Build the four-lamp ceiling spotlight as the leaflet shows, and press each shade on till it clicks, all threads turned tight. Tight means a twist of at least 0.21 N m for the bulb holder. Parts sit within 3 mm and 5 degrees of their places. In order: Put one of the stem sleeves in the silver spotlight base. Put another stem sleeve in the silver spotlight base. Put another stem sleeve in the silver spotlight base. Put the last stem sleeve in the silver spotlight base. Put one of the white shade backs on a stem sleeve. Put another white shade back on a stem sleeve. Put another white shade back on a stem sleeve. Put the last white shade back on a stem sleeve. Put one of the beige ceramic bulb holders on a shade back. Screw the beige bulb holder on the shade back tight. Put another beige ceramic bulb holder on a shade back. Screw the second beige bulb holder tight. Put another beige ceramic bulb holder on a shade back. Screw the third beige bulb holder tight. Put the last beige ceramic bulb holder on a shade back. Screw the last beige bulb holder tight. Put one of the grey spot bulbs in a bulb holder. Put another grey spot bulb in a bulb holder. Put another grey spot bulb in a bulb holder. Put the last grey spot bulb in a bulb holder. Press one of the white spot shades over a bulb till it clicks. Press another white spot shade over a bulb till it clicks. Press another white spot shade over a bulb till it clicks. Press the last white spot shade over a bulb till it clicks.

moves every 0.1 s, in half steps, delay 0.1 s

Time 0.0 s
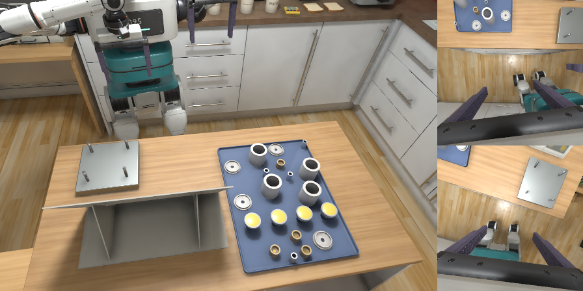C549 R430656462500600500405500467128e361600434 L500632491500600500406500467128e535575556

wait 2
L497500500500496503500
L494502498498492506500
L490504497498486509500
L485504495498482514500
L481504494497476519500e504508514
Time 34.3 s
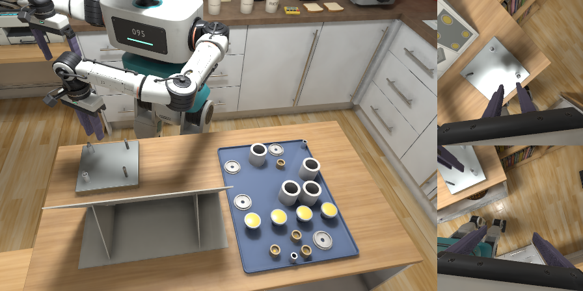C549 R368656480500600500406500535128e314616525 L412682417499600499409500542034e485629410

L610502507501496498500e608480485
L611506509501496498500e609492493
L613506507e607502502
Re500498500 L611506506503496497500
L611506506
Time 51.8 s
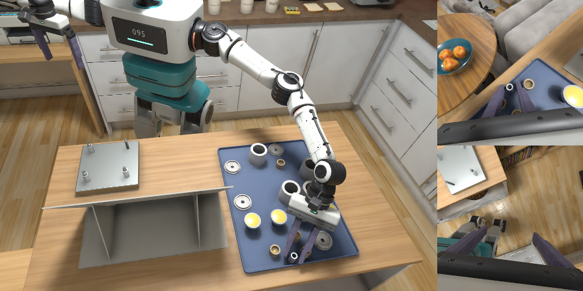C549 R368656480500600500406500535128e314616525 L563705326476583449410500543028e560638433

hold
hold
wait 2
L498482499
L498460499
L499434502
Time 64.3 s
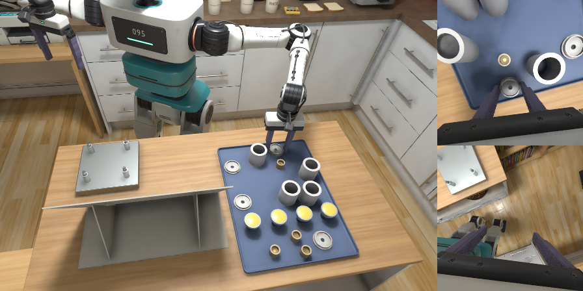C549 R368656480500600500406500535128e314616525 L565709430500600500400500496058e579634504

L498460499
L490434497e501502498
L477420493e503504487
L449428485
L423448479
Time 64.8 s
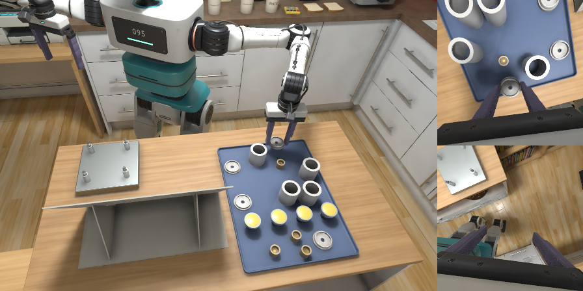C549 R368656480500600500406500535128e314615525 L561694429500600499400500496058e580634501

L406472474
L399488471e510494418
L396496471e505496409
L394498470
L394498470
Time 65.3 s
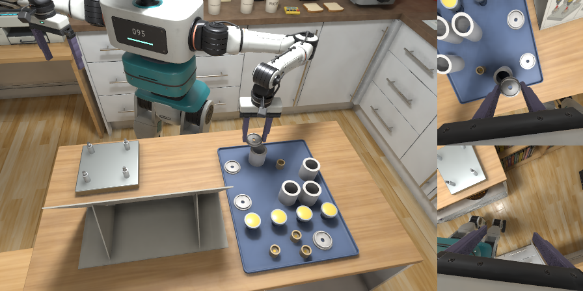C549 R368656480500600500406500535128e314616525 L535689422501600500400501496058e581631477

L396498471
L396500471
L396498471
L397498469
L397498469
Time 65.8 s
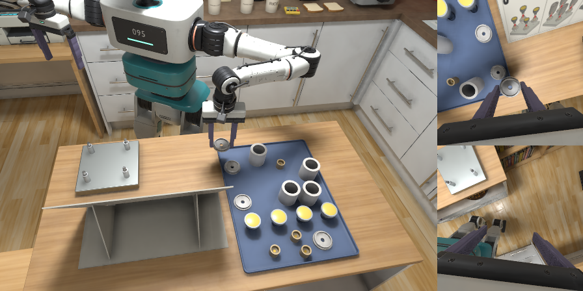C549 R368656480500600500406500535128e314616525 L506688414501600500400501496058e570628445

L396498471e428486403
L396498471e421482411
L397496469
L396498471
L396498471
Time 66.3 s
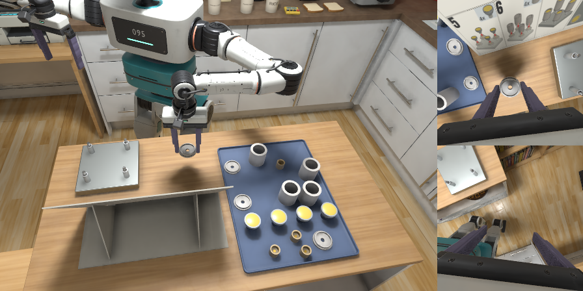C549 R368656480500600500406500535128e314616525 L478688407501600501400501496058e547624421

L396498471
L397498469
L397498469
L397498469e403490472
L397496469
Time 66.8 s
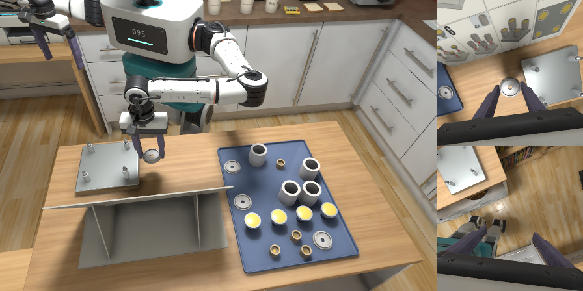C549 R368656480500600500406500535128e314616525 L449687399501600501400501496058e520623410

L397496469
L397498469
L397498467
L398498468
L404500470
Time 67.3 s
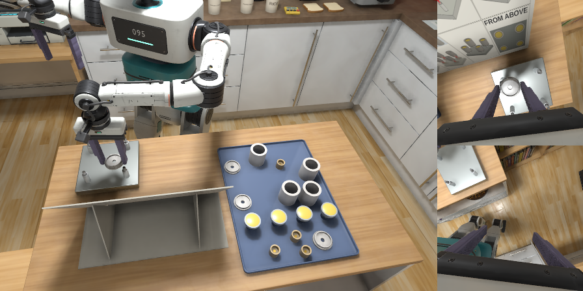C549 R368656480500600500406500535128e314616524 L421687391501600501400501496058e490623409

L413502472
L435506478
L458510485
L482508490
hold
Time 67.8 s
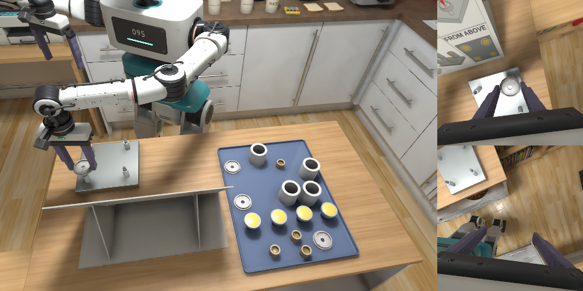C549 R368656480500600500406500535128e314616525 L402688387500600501400500496058e471624415

hold
hold
hold
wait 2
L500506500
L500512500
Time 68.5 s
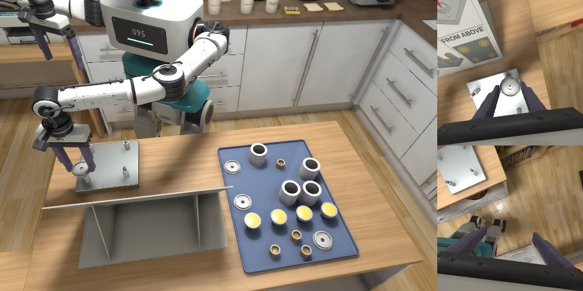C549 R368656480500600500406500535128e314616525 L402688386500600500400500496058e472625415

L500512500
L500510500e503500500
L500514500e503502500
L500518500e503504500
L500518500
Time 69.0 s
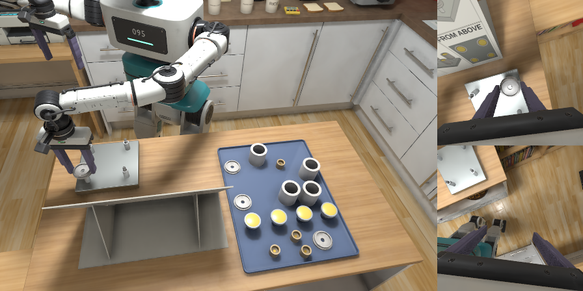C549 R368656480500600500406500535128e314616525 L402692386500600500400500496058e472626415

L500516500
L500512500
L500506500
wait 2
L500502500500500500517
hold
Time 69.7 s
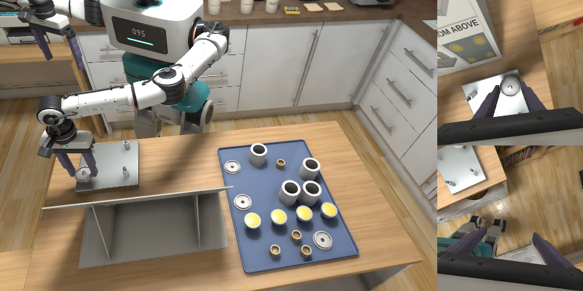C549 R368656480500600500406500535128e314616525 L402695386500600500400500496058e472627414

hold
hold
hold
hold
L501490498
L503474500
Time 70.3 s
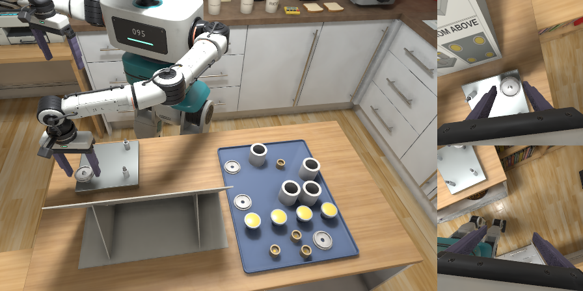C549 R368656480500600500406500535128e314616525 L403695386500600500400500496075e472627414

L519462503500504500500
L545460509500512500500
L573470513500520500500
L591488517500526500500
L599500520501528498500e609494483
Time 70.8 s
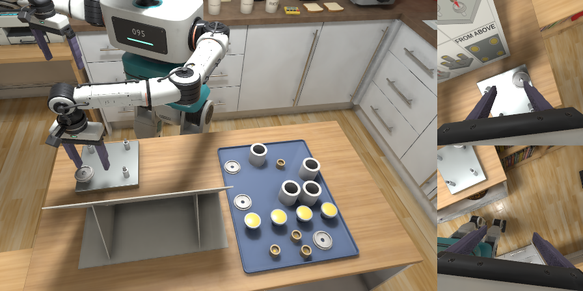C549 R368656480500600500406500535128e314616525 L417687389500600499401500510075e489623409

L604504521503528500500
L604504521503530500500
L604504521501530498500
L601504521501530498500
L601504521503530497500
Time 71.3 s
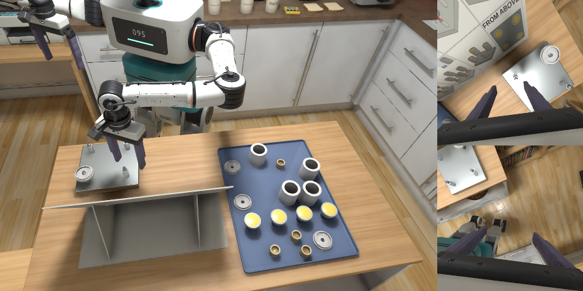C549 R368656480500600500406500535128e314616525 L444687394499600499407499537075e519624409

L604504521503528497500
L604504521501528498500e596502535
L601504521501530498500e591498541
L601502521501530498500
L602502519501528498500
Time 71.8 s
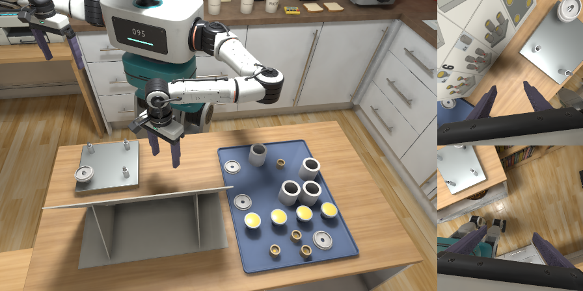C549 R368656480500600500406500535128e314616525 L472688399499600499421500561075e545625420

L602504519501528498500
L601504521501530498500
L601502521501530498500
L602502519501528498500
L602502519501528498500
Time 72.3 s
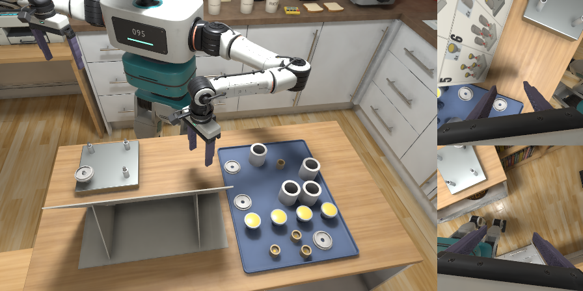C549 R368656480500600500406500535128e314616525 L500689404499600500440500580075e567627440

L596504520501530498500
L588504518501530498500
L572508515500524497500
L549512511500514497500
L527512505
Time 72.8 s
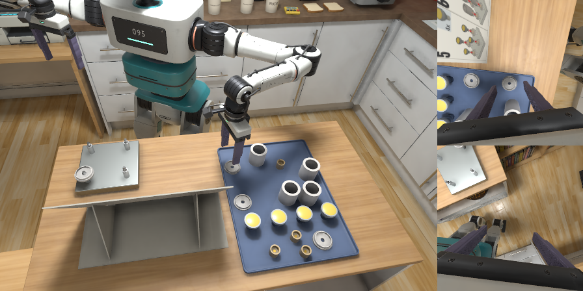C549 R368656480500600500406500535128e314616525 L521691408500600500460500592075e577629459

hold
hold
L500500500500500500500
L500500500
hold
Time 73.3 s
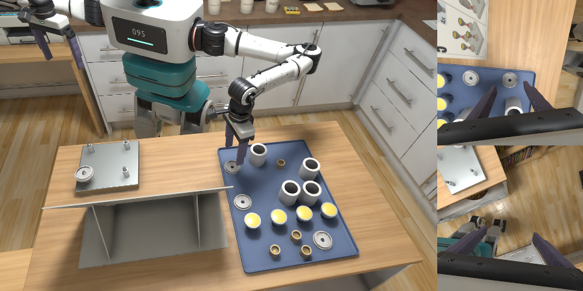C549 R368656480500600500406500535128e314616525 L523691408500600500460500592075e577629460

hold
L498528499
L500558497
L501574498
L500572500
L500552500
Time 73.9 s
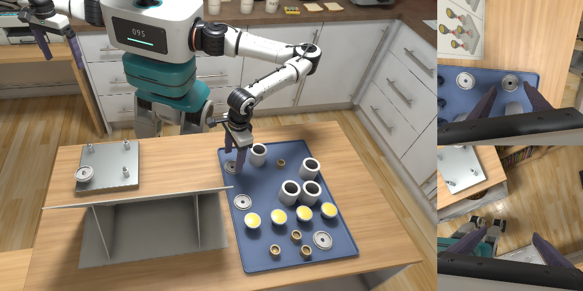C549 R368656480500600500406500535128e314616525 L523704408500600500460500592075e577629459

L500528500
L500510500
L500502500
hold
L500500500500500500473
hold
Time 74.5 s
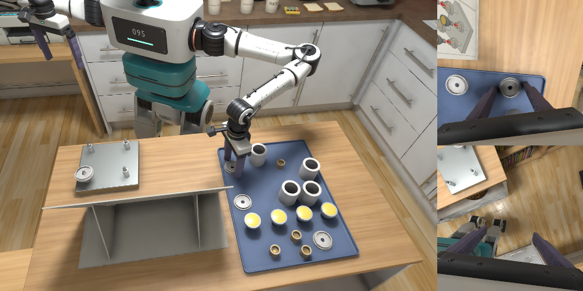C549 R368656480500600500406500535128e314616525 L523709408500600500460500592075e577629459

hold
hold
hold
hold
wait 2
L500480500
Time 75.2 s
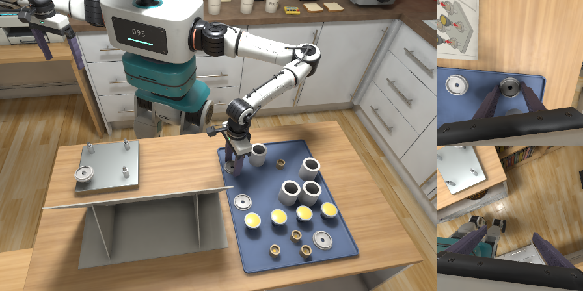C549 R368656480500600500406500535128e314616525 L522709408500600500460500592058e577629459

L494458500
L477436502
L458428503500498500500
L431440504501496498500
L407460504501494498500
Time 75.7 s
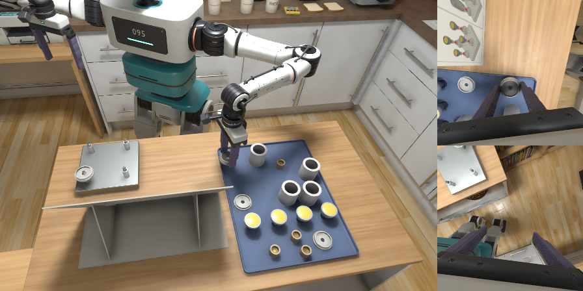C549 R368656480500600500406500535128e314616525 L513694409500600499458501591058e574629453

Re501500498 L393478505502492501500e451490410
L390488505502492501500
L391490507500492500500
L390492508500492503500
L388492507500492503500
